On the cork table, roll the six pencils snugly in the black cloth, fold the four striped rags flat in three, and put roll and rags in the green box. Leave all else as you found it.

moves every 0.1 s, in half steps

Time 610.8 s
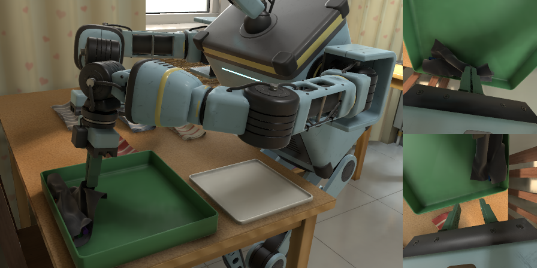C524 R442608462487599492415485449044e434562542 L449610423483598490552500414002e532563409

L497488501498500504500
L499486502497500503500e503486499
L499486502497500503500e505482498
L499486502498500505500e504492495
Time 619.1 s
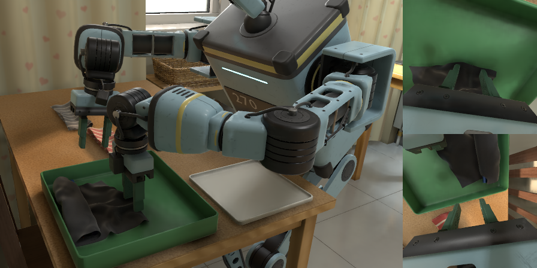C524 R442608462487599492415485449044e434562542 L470625430500600500552500414047e541571402

L500488500500498500500
L500490500500494500500
L501492498500488500500
L500492496500484500500
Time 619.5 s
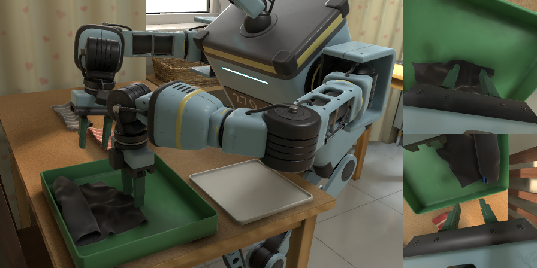C524 R442608462487599492415485449044e434562542 L470623430500600500556500417047e541570402

L500494496500480500500
L500494496500478500500e501490498
L500494496500474500500
L501492494500470500500
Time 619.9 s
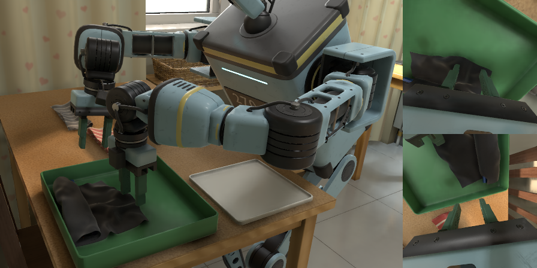C524 R442608462487599492415485449044e434562542 L470621429500600500569500427047e541569401

L501494494500468500500
L501496494500468500500
L500498496500466500500
L501498494500466500500
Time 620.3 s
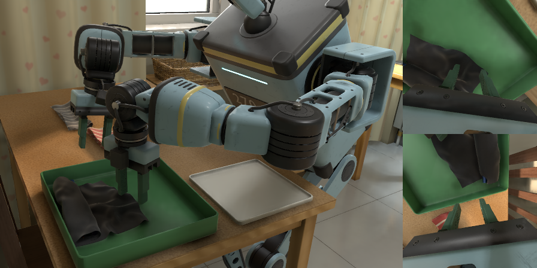C524 R442608462487599492415485449044e434562542 L470620428499600500584501446047e542569401

R502502496 L501498494500466500500
R503502493 L501498494500468500500
R506504487501500498500 L500498496500470500500
R507504484502500496500 L500498496500470500500e500492500
